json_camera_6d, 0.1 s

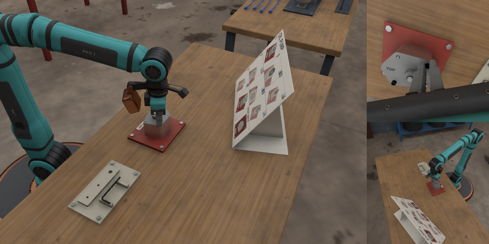R -82 -3 1105, -1 75 66, 3 66 -75, 9. Camera 815, 1 -75 -66
{"arm": {"position": [-0.082, -0.003, 1.105], "rotation": [0.999, -0.013, 0.031, 0.032, 0.659, -0.751], "gripper": 0.009}}

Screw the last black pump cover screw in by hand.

{"arm": {"position": [-0.082, -0.003, 1.104], "rotation": [0.999, -0.012, 0.032, 0.032, 0.659, -0.751], "gripper": 0.000}}
